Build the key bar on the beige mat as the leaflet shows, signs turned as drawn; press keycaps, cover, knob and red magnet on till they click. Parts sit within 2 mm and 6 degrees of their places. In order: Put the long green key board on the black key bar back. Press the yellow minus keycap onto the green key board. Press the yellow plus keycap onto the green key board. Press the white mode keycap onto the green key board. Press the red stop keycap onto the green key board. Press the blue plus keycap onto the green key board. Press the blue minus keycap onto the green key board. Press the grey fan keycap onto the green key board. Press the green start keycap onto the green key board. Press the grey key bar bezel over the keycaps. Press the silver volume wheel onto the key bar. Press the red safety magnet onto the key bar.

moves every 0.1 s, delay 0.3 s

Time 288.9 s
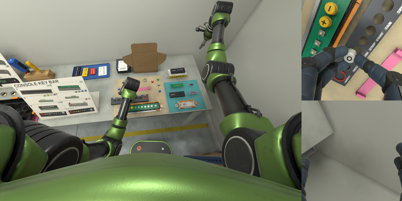C565 R595630438513571570513429569126t500425646i512574647m488574647e573598328 L468687343503600494450507586006t500512645i512486647m488490647e450653255

hold
hold
hold
hold
L501507498499500498500
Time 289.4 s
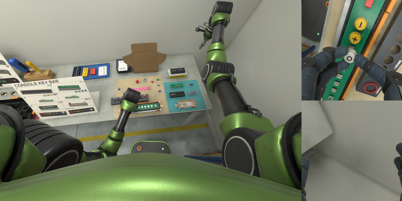C565 R595631438513571570513429569126t500425646i512574647m488574647e574598328 L472691331503600492463509593006t500512645i512486647m488490647e445653241

L502514498
L502516498
L501514499
L500512499
L500511499
L500510499
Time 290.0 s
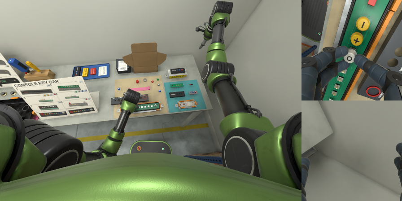C565 R595630438513571570513429569126t500425646i512574647m488574647e574598328 L472695330505599491463510592006t500512645i512486647m488490647e445653240

L500510499
Lt500489496i500513495
hold
Lt500488495i500511496
L499508499
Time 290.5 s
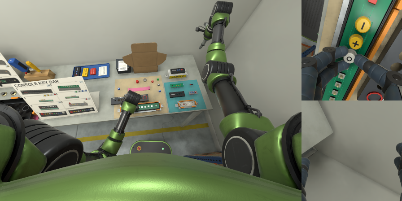C565 R595630438513570570513429569126t500425646i512574647m488574647e573598329 L472698331505599491463510593006t500511644i512486647m488490646e444653240

hold
hold
L500504498t500494498i500506498m500505498
L500500498t500501500i500501500m500499500
L500499497t500502500i500499500m500498500
L500499497t500503500i500498500m500497500
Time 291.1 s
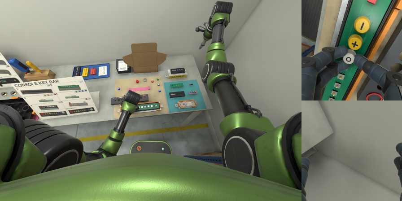C565 R595631438513571570513429569126t500425646i512574647m488574647e573598329 L472698331505599491464510593005t500510644i512485646m488490646e444653240

Lt500504500i500497500m500496500
L500498498t500506501i500495500m500492501
L500494499t500506501m500491501
L500489500t500505501i500498500m500494500
L502480505
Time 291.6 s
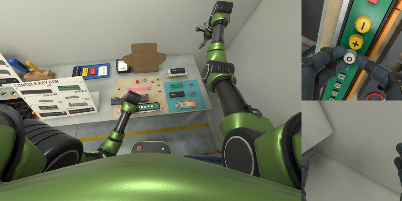C565 R595630438513571570513429569126t500425646i512574647m488574647e573598328 L472698330505599491463510592012t500514644i512483647m488488646e444653239

L506474512
L515474529501500500500
L524479545501501500500
L531486559501501501500
L535491567501501501500
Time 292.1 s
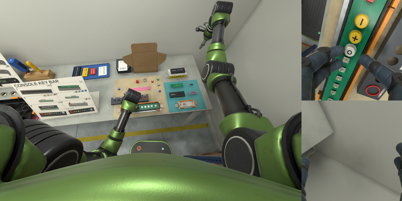C565 R595630438513571570513429569126t500425646i512574647m488574647e574598328 L473692332505599491463510592024t500521645i512480647m488480646e445653242

L536495570502501501500
L537498571
L537501571502502500500
L536504570502502500500
L535507567
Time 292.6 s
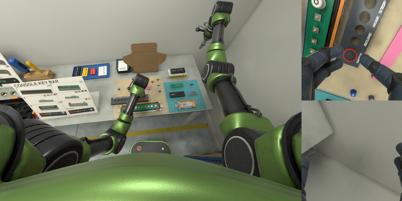C565 R594631438513571570513429569126t500425646i512574647m488574647e573598328 L486687357503600492464509593024t500521645i512480647m488480646e458649271

L532510562503501500500
L526514551
L520516539502501500500
L512512523
hold
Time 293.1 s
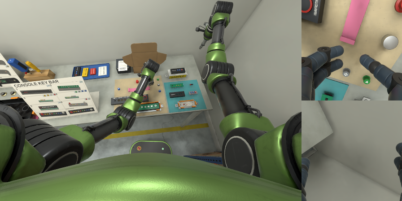C565 R594631438513571570513429569126t500425646i512574647m488574647e573598328 L500689383503600493466508594024t500521645i512480647m488479646e468639291

hold
hold
L499500499501500500500
hold
hold
